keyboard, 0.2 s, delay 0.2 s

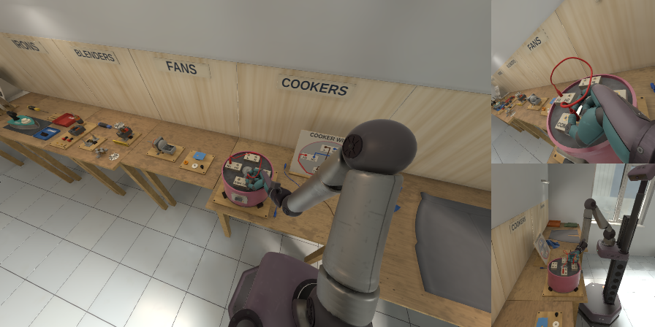R -1 609 397, -90 40 20, 19 -6 98, 0, tips 19 36 105, 19 56 108, 6 45 63, -10 42 56, -22 42 51. Base. Camera 796, 0 78 62, 100 0 0

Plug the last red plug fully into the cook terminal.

> r1 z4 thumb -1 -10 4 index -2 11 4 middle 0 -1 6 ring 0 -1 4 little 0 0 2
